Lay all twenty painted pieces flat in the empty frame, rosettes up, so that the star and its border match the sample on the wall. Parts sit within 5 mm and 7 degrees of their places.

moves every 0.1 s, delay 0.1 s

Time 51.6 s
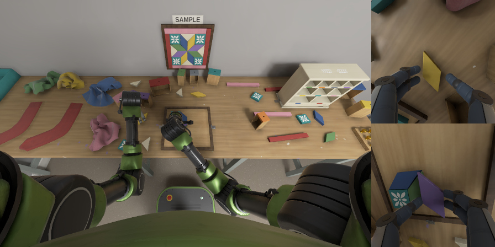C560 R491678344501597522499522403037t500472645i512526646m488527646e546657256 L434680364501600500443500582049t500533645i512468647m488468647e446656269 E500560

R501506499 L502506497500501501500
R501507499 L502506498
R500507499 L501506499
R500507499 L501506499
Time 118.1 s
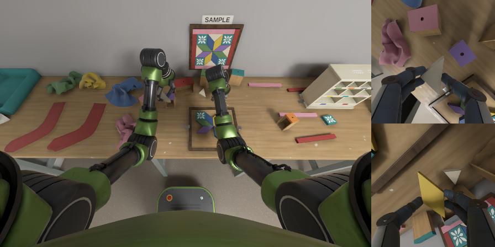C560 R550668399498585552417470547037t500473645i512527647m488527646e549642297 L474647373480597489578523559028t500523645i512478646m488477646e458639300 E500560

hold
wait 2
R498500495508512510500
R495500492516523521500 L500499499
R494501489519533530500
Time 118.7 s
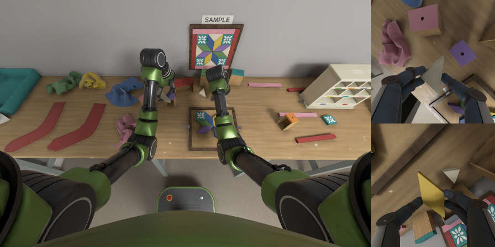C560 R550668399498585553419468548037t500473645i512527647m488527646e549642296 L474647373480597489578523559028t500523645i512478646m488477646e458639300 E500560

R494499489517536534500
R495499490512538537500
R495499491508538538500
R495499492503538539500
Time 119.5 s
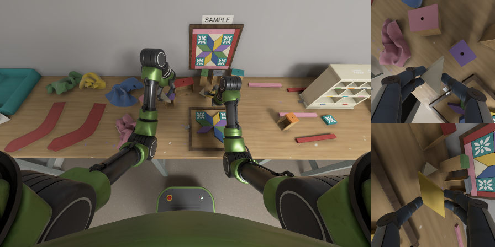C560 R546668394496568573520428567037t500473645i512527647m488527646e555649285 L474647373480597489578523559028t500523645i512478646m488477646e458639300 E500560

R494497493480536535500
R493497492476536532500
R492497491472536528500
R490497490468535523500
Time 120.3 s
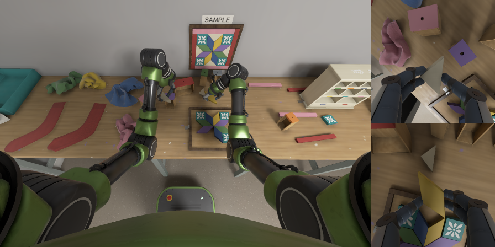C560 R541667388494596528595496532037t500473645i512527647m488527646e558643296 L474647373480597489578523559028t500523645i512478646m488477646e458639300 E500560

R487498485480545499500
R488498484490550500500
R489498484496552500500t500508499i500491498
R490498486499549501500
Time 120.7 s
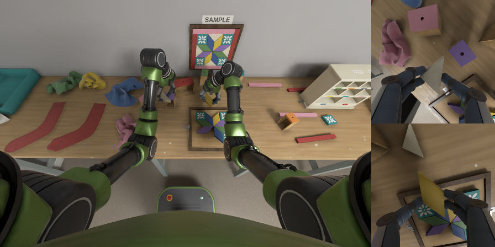C560 R537667383501600501599499484037t500473645i512527647m488527646e556642298 L474647373480597489578523559028t500523645i512478646m488477646e458639300 E500560

R491498488500543501500 Lt500492498i500509497m500508497
R493499492501533501500
R495499494501523500500
R497499496501513500500
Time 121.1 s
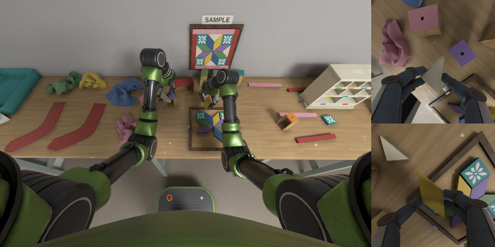C560 R533667379500600500576500435037t500472646i512526646m488527646e554647290 L474647373480597489578523559028t500523645i512478646m488478646e458639300 E500560

hold
hold
hold
hold
B500500497
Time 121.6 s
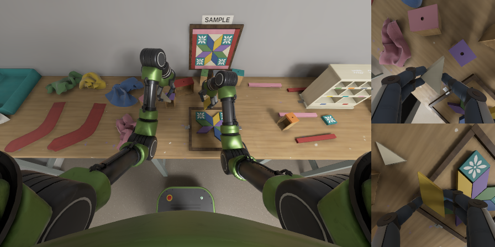C560 R533667378500600501570500429037t500472646i512526647m488527646e553648287 L474647373480597489578523559028t500523645i512478646m488478646e458639300 E500560

B498500488
B497499475
B495499461
R502499498500500500500 B494498449
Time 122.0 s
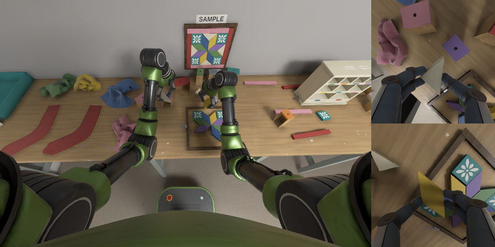C560 R533667378501600501570500429037t500472646i512526646m488527646e553648287 L475647373480597489578523559028t500523645i512478646m488478646e459639300 E500560

B492498438
B491498430
R500499499 B490499425
B490499422
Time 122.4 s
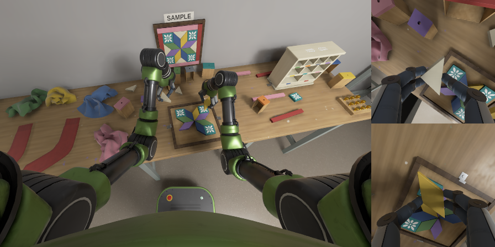C560 R533667378501600500570500429037t500472646i512526646m488527646e551648289 L474647373480597489578523559028t500523645i512478646m488478646e456639299 E500560

B490498422
B490498423
B491498428
B492499435
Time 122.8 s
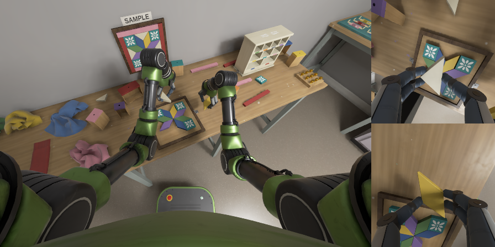C560 R533667378500600500570500429037t500472646i512526646m488527646e551648289 L474647373479597489578523559028t500523645i512478646m488478646e456639299 E500560

B493498445
B494499456
B496499468
B498500481
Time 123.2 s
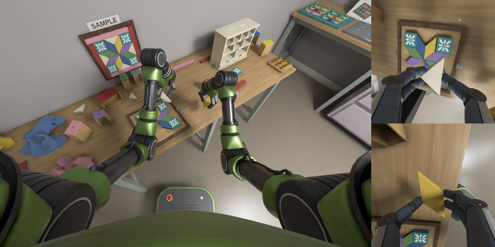C560 R533667378500600501570500429037t500472646i512526646m488527646e552648288 L474647373479597489578523559028t500523645i512478646m488478646e457639300 E500560

hold
hold
hold
hold
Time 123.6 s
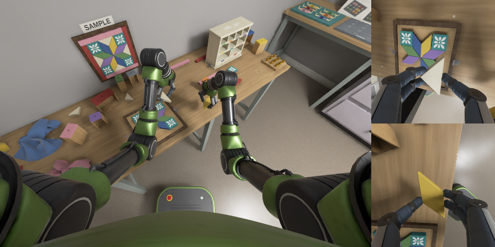C560 R533667378500600501570500429037t500472646i512526646m488527646e553648287 L474647373479597489578523559028t500523645i512478646m488478646e458639300 E500560

hold
hold
hold
hold
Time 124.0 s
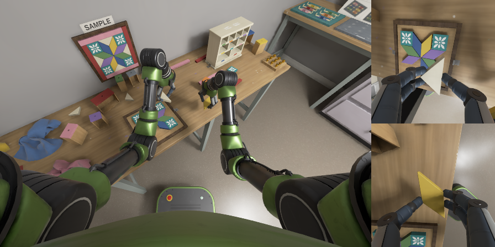C560 R533667378500600501570500429037t500472646i512526646m488527646e553648288 L474647373480597489578523559028t500523645i512478646m488478646e458639300 E500560

L500504499
L500511499499501500500
L501524499498501501500
L501536499497502501500
L501548499497502502500
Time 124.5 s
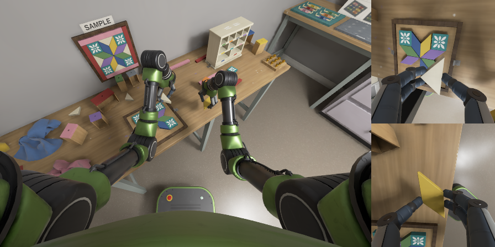C560 R533667378501600501570500429037t500472646i512526646m488527646e553648287 L474650373479597488578524558028t500523645i512478646m488478646e458640299 E500560

L501554499497502502500
L501553499497502501500
L501547499
L501536499499501500500
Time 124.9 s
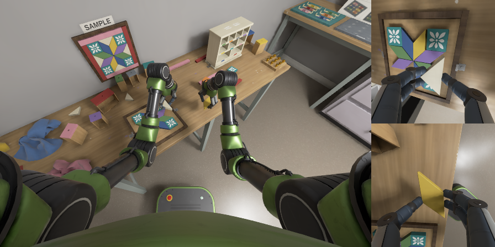C560 R533667378501600501570500429037t500472646i512526646m488527646e553648287 L475667373477596484579528555028t500523645i512478646m488478646e457643294 E500560

L500525499
L500514499
L500507499
hold
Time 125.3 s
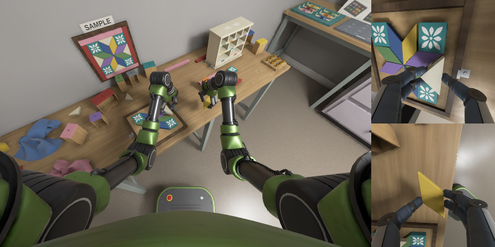C560 R533667378501600501570500429037t500472646i512526646m488527646e553648287 L475677373477596483579529554028t500523645i512478646m488478646e457645292 E500560

hold
hold
hold
L501501499
L501503500499500501500
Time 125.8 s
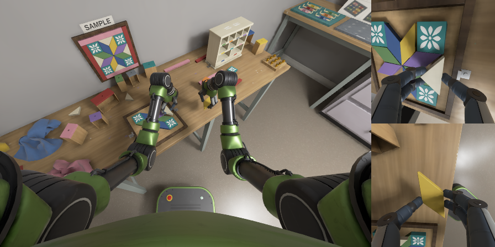C560 R533667378501600501570500429037t500472646i512526646m488527646e553648288 L475678373477596484579529554028t500523645i512478646m488478646e457645292 E500560

L501505499
L501505500
L500506499500500500500
L500506499
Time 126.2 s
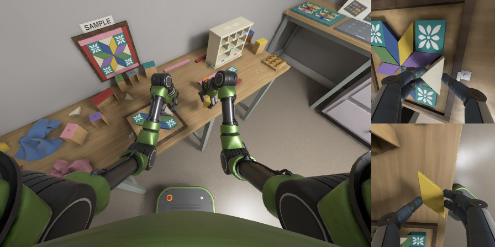C560 R533667378501600501570500429037t500472646i512526646m488527646e553648287 L475679373476595483579530554028t500523645i512478646m488478646e457645292 E500560

L500507499
L498505498
L496503497
L496501496
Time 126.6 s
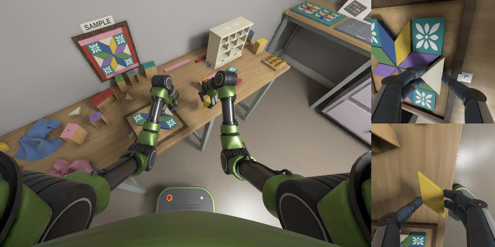C560 R533667378501600501570500429037t500472646i512526646m488527646e553648288 L475681373476596483579530554028t500523645i512478646m488478646e457645291 E500560

L497500497i500507498m500506498
hold
hold
hold
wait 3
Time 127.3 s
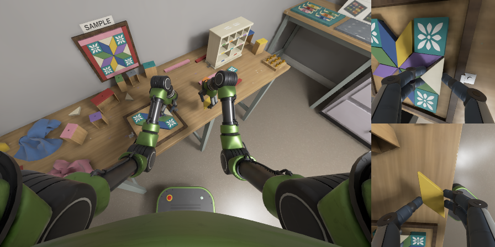C560 R533667378501600501570500429037t500472646i512526646m488527646e553648288 L474682372476596483579529554028t500523645i512478646m488478646e456646290 E500560

L500499500
hold
hold
Rt500510497i500492498
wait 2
Lt500494498i500505499m500504499
Lt500498500i500502500m500501500
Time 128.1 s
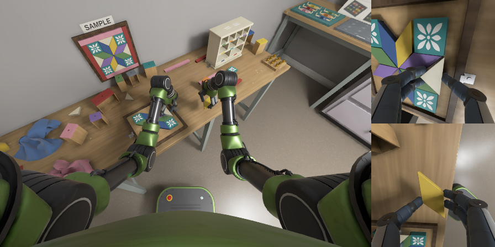C560 R533667378501600501570500429037t500473645i512526647m488527646e553648288 L474682373476596483579529554028t500523645i512478646m488478646e456646291 E500560

Lt500501500i500499500m500499500
Lt500502500i500498500m500498500
Lt500503500i500497500m500497500
Lt500504500i500496500m500496500
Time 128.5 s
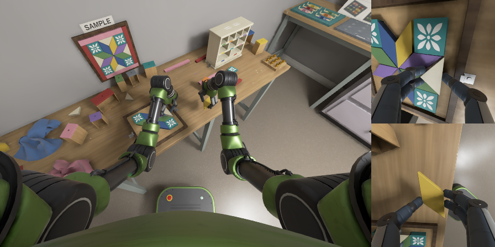C560 R533667378501600501570500429037t500473645i512526647m488527646e553648288 L474682373476596483579529554031t500525646i512477646m488477646e456646291 E500560

hold
Lt500503500
Li500498500
hold
hold
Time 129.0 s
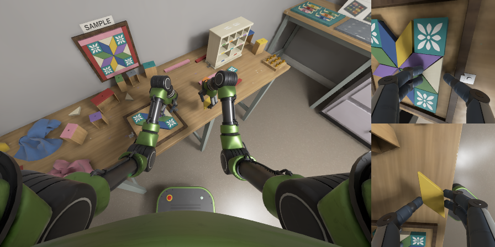C560 R533667378501600501570500429037t500473645i512526647m488527646e553648288 L474682373476596483579529554038t500529646i512473646m488473646e456646291 E500560

L498499498
L497499497
L496499496
R499498498 Lm500499501
R496496497500499500500 L498499498
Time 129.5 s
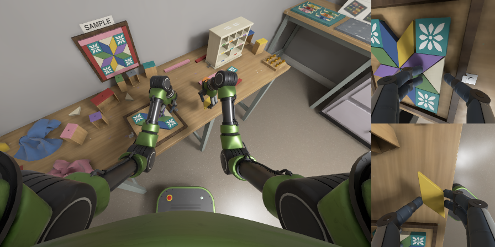C560 R533667378501600501570500429037t500473645i512526647m488527646e553648288 L473682372476596483579529554040t500529646i512472646m488473646e456646290 E500560

R490494494500498500500 L499497499
R481495489500495500500 L500493499
R471497483500493500500 L500488499
R460500477500491500500 L501483499
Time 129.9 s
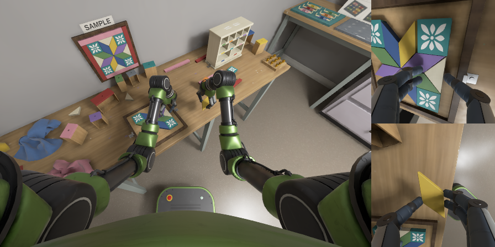C560 R529665376500600501573500431037t500473645i512526647m488527646e552648287 L473681372476596483579530554040t500529646i512472646m488472647e456646290 E500560

R453502473500489500500 L500476500
R449504471500488500500 L499468500500501500500
R448505471500487500500 L495460502500504499500
R448506470500487500500 L482455506500512496500
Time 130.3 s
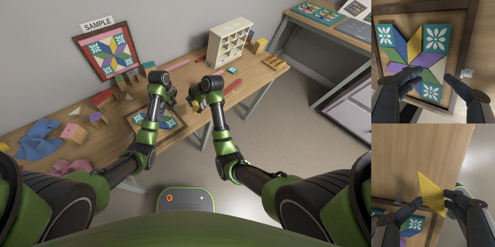C560 R514666368501600501580500441037t500473645i512526647m488527646e548650283 L473673372476596483579529554040t500529646i512472646m488472647e456645292 E500560

R448505470500487501500 L467455511502521493500
R448505471500487501500 L450463514510528489500
R447506471499487501500 L438472516519531486500
R447507470499487500500 L431481515526531487500
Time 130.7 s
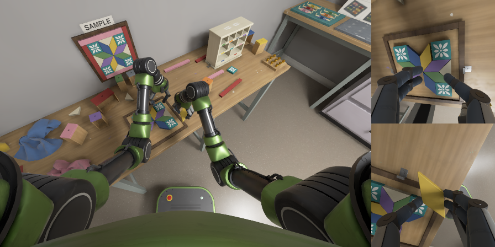C560 R497668359500600501588500453037t500473645i512526647m488527646e543651279 L462659376482598494592520535040t500529646i512472646m488472647e452642298 E500560

R447507470499487500500 L429486514530531491500
R448507470500487500500 L431490512532530500500
R450507471500487501500 L435493510532529508500
R452508472500487501500 L443496507531528518500
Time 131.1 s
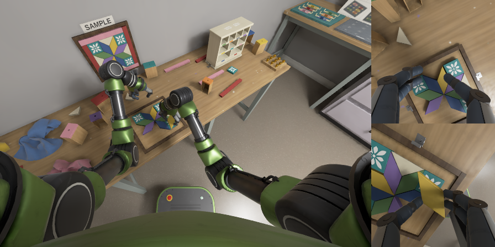C560 R482671351501600500594499465037t500473645i512526647m488527646e538651277 L442655382494596526600504508040t500529646i512472646m488472647e440645293 E500560

R455509473500488501500 L450497505528527527500
R460510476500490501500 L458498503523526535500
R467511481500492501500 L464498502518526540500
R478512487 L468498501512526543500
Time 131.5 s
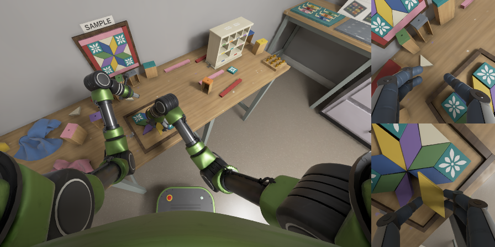C560 R465674341500600500598500480037t500473645i512526647m488527646e533650275 L422654385483577561591536480040t500529646i512472646m488472647e436649284 E500560

R488512492500497500500 L473499500507526544500
R495508496 L479499499502527545500
R499505498 L487500498498526541500
R500501499500500501500 L494499498497518529500
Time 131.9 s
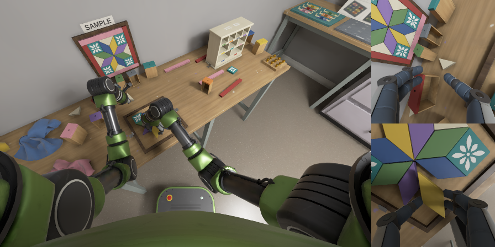C560 R460678339501600500599499483037t500473645i512526647m488527646e531650274 L413653386470559575554575462040t500529646i512472646m488472647e438651280 E500560

R501500499 L498499498498510516500
L500499499499503506500
hold
hold
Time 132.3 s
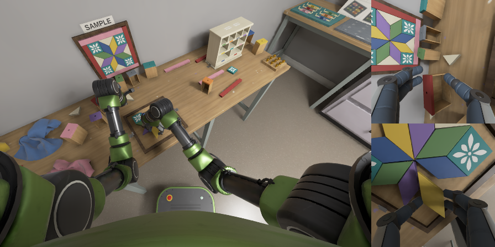C560 R460678339500600500599500483037t500473645i512526647m488527646e531650274 L411653386468555577533583455040t500529646i512472646m488472647e440652278 E500560

hold
hold
hold
R502499499 L502498499
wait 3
L502500501496510513500
L502501503491520526500
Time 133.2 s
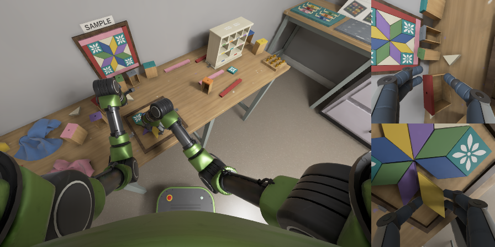C560 R460678339500600500599500483037t500473645i512526647m488527646e531650274 L412653386468555577533583455040t500529646i512472646m488472647e440652278 E500560

L497501504484526536500
L489500503480527539500
L481498501476526538500
L476497498472525536500
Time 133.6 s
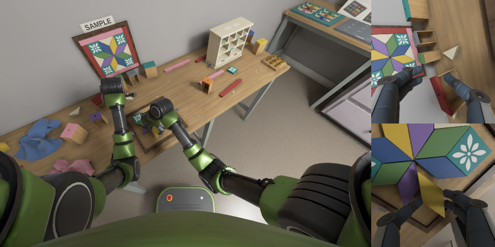C560 R460678339500600500599500483037t500473645i512526647m488527646e531650274 L411654387469555578499582442040t500529646i512472646m488472647e441651280 E500560

L473496496468523533500
L471496495464522530500
L468496496461521525500
L465496497458521519500
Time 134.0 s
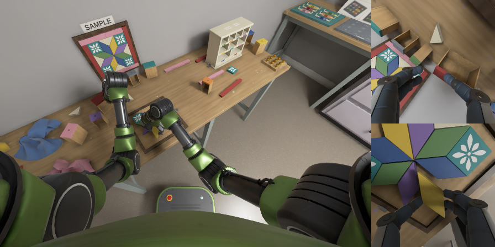C560 R460678339500600500599500483037t500473645i512526647m488527646e531650274 L402653387465567566448545427040t500529646i512472646m488472647e441648287 E500560

L459497496456520510500
L452498495455520502500
L446498492456520491500
L441499490458520483500
